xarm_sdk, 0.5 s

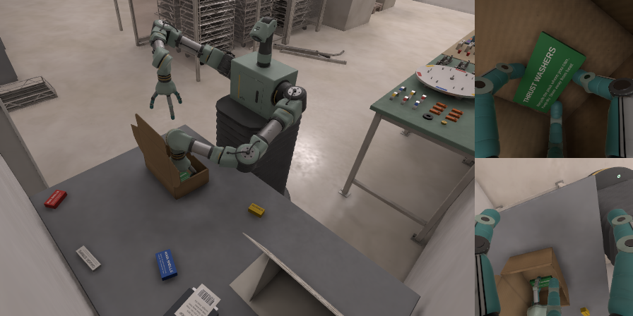R 395 -260 179, 0 0 -100, -65 76 0, 142, tips 0 -82 146, 71 41 147, -70 41 147. L 555 45 17, 0 -1 -100, -85 53 -1, 63, tips 0 35 145, 44 -24 146, -31 -13 145. Base. Camera 1033 838 976, -54 -51 -67, -72 69 5
right.set_servo_cartesian([394.6, -260.4, 178.7, -180.0, 0.2, -139.2])
right.set_gripper_position(850)
right.move_thumb(0.0, -81.8, 146.4)
right.move_index(70.9, 41.1, 146.8)
right.move_middle(-70.4, 40.6, 147.0)
left.set_servo_cartesian([554.7, 45.1, 16.8, -179.6, -0.5, -122.3])
left.set_gripper_position(377)
left.move_thumb(0.0, 35.4, 145.3)
left.move_index(43.8, -23.9, 146.2)
left.move_middle(-30.6, -12.8, 145.0)
base.move(0.0, 0.0, 0.0)

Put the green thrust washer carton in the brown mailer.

right.set_servo_cartesian([395.6, -260.6, 178.1, -180.0, 0.2, -139.2])
right.move_thumb(0.0, -80.8, 147.2)
right.move_index(70.8, 41.1, 146.9)
right.move_middle(-70.7, 40.9, 146.8)
left.set_servo_cartesian([554.2, 45.1, 13.1, -179.9, -0.3, -122.3])
left.set_gripper_position(655)
left.move_thumb(0.0, 61.3, 146.3)
left.move_index(59.8, -35.4, 146.0)
left.move_middle(-53.6, -31.1, 145.9)
base.move(0.1, 0.1, 0.0)
